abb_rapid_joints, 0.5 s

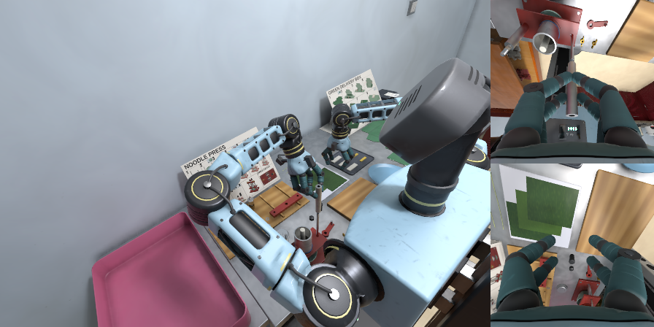R joints 104 68 -106 111 -87 85 30, 442 -299 176, 0 0 -100, -98 -22 0, 46, tips 18 -31 131, 19 31 131, -19 31 131, -19 -31 131. L joints 112 19 -95 98 -45 89 -2, 320 -14 298, -41 -8 -91, 17 -98 0, 0, tips 18 6 131, 19 -7 131, -19 -15 131, -19 15 131. Torso joints 691. Base. Camera -33 374 832, 71 -36 -61, -56 -81 -17
T_ROB_R: MoveAbsJ [103.7,68.3,-105.9,111.2,-86.5,85.0,29.6], vmax, fine, tool0;
T_ROB_R: g_MoveTo 46.3;
T_ROB_R: Set_thumb [18.4,-31.3,131.0];
T_ROB_R: Set_index [18.6,31.2,131.1];
T_ROB_R: Set_middle [-18.6,30.9,131.1];
T_ROB_R: Set_ring [-18.6,-31.2,130.8];
T_ROB_L: MoveAbsJ [111.5,18.6,-95.3,98.4,-44.9,89.2,-1.9], vmax, fine, tool0;
T_ROB_L: g_MoveTo 0.0;
T_ROB_L: Set_thumb [18.3,6.1,130.8];
T_ROB_L: Set_index [18.6,-7.0,130.6];
T_ROB_L: Set_middle [-18.6,-15.3,131.1];
T_ROB_L: Set_ring [-18.6,14.7,131.1];
Set_torso [690.9];
Set_base [0.0,0.0,0.0];

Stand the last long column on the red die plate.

T_ROB_R: g_MoveTo 46.6;
T_ROB_R: Set_thumb [18.2,-31.7,130.5];
T_ROB_R: Set_index [18.6,31.6,131.2];
T_ROB_R: Set_middle [-18.6,30.8,131.2];
T_ROB_R: Set_ring [-18.6,-30.9,130.8];
T_ROB_L: MoveAbsJ [109.8,18.6,-98.2,99.7,-46.9,85.8,-2.9], vmax, fine, tool0;
T_ROB_L: Set_thumb [18.2,4.0,130.1];
T_ROB_L: Set_index [18.6,-3.6,129.2];
T_ROB_L: Set_middle [-18.6,-9.5,129.0];
T_ROB_L: Set_ring [-18.6,8.7,128.9];
Set_base [0.1,-0.1,0.0];
